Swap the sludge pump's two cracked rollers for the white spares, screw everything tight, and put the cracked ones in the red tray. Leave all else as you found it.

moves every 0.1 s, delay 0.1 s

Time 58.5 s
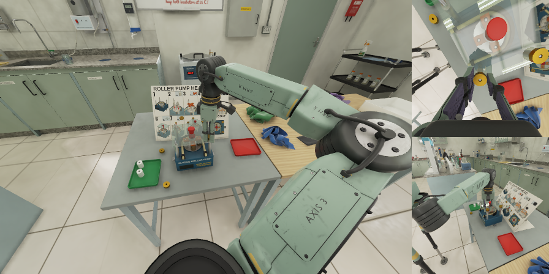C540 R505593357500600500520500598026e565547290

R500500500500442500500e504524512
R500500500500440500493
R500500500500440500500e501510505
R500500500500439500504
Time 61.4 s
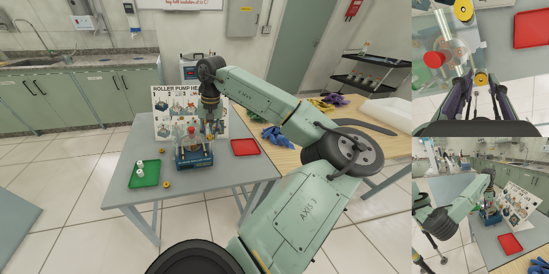C540 R505593356500600500596500474034e566553293

R500499500500560500500
R500500500500561500500e497484492
R500500500500561500500e499492496
R500500500500560500500e501501500
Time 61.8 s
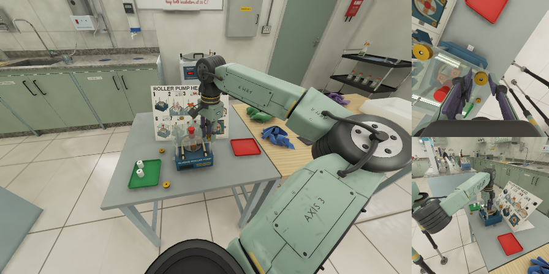C540 R505592356500600500540500408034e565546291

R500500500500560500500e500499499
R500500500500560500500e500501500
R500500500500561500500e500499499
R500500500500560500500e500500500
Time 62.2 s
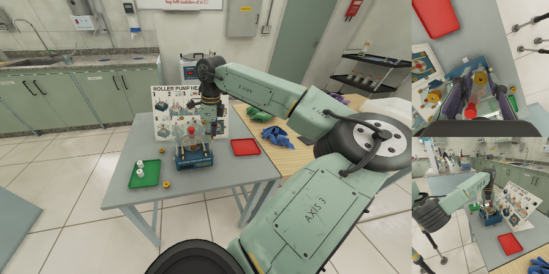C540 R505592357500600500454500411034e565546290

R500500500500561499500e501504502
R500500500500561499500e500500500
R500500500500561500500e500500500
R500500499500560500500e501502500
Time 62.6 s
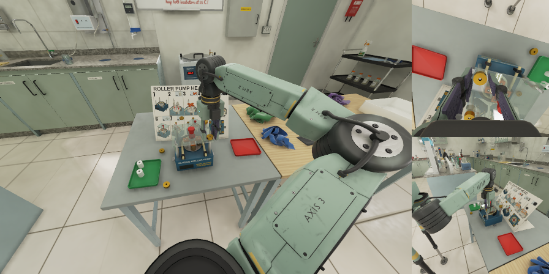C540 R505593356500600500402500482034e565547290

R500500500500561500500e501502500
R500500500500560500500e500498499
R500500500500560500500e499498500
R500500500500560499500e500503502
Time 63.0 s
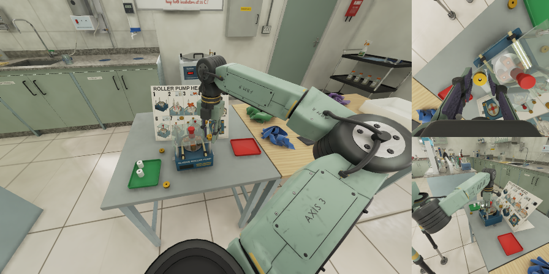C540 R505593356500600500424500565034e565547290

R500500500500561499500e499498500
R500500500500561500500e500499500
R500500500500557500485e499495498
R500500500500537500500
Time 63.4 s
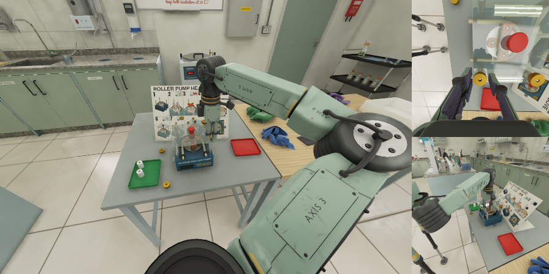C540 R505593356500600500503500600034e565546290

R500500500500512500500
R500500500500480500500
R500500500500453500500
R500500500500442500500
